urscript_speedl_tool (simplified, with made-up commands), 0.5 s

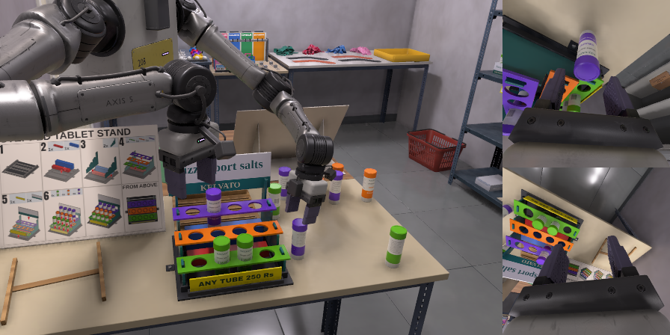R -99 334 651, 0 100 0, -63 0 -78, 60. L 137 556 917, -14 99 -10, 55 -1 -84, 60. Base. Camera 695, 1 42 91, 100 -2 0

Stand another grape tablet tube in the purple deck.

right: speedl(in_tool([0.000, 0.000, 0.000, 0.00, 0.00, 0.00]), a=5)
right: rq_move(92)
left: speedl(in_tool([0.011, 0.001, 0.060, 0.01, 0.02, 0.00]), a=5)
left: rq_move(160)
set_base([0.000, 0.000, 0.000])
